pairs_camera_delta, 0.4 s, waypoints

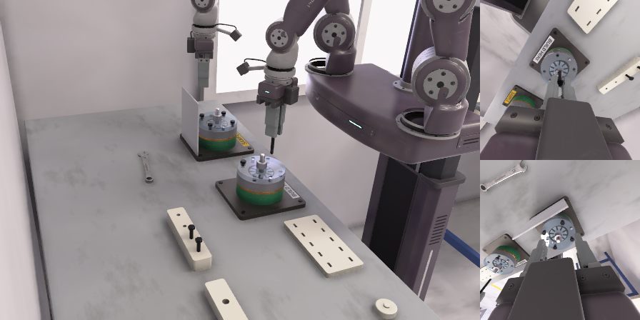R -104 -230 1415, -6 88 47, -8 -48 87, 56. L 79 -70 1162, -6 88 47, -59 35 -72, 12. Base. Camera 1527, 6 -88 -47

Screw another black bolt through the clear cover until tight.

R: position x=+0 y=+0 z=+0 rotation rx=+0.1 ry=-0.6 rz=-0.2 | L: position x=+6 y=-1 z=+6 rotation rx=+0.2 ry=+0.1 rz=-0.2 grip=-12 | base forward=+0 left=+0 turn_left=+0.0
